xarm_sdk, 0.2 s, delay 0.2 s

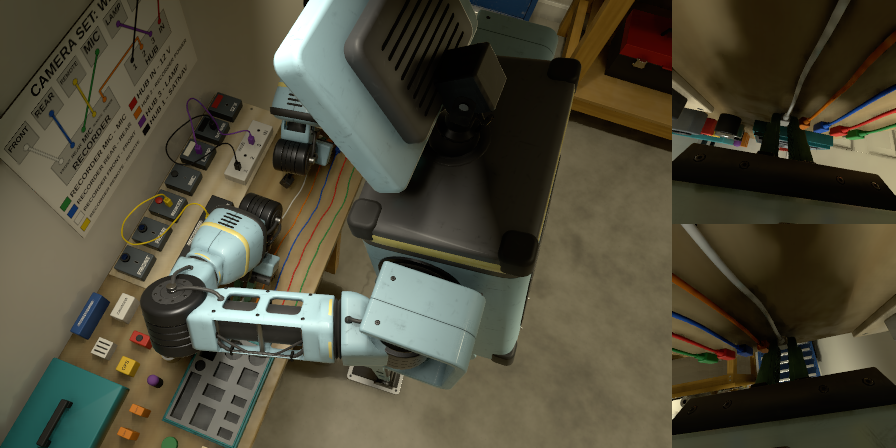R 348 -212 16, 2 -71 -71, 100 2 1, 12. L 348 227 16, -3 71 -71, -100 -4 0, 12. Base. Camera 74 460 1113, 13 -40 -91, -93 -36 3
right.set_servo_cartesian([348.0, -212.3, 16.4, 179.6, 45.1, 90.7])
right.set_gripper_position(93)
left.set_servo_cartesian([347.5, 227.4, 16.4, -180.0, 45.0, -87.5])
left.set_gripper_position(92)
base.move(0.0, 0.0, 0.0)

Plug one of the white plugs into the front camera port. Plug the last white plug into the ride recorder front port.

right.set_servo_cartesian([351.0, -199.6, 50.9, 179.6, 39.8, 90.8])
right.set_gripper_position(0)
left.set_servo_cartesian([352.2, 223.2, 51.5, -180.0, 39.8, -87.6])
left.set_gripper_position(0)
base.move(-0.2, 0.0, 0.0)
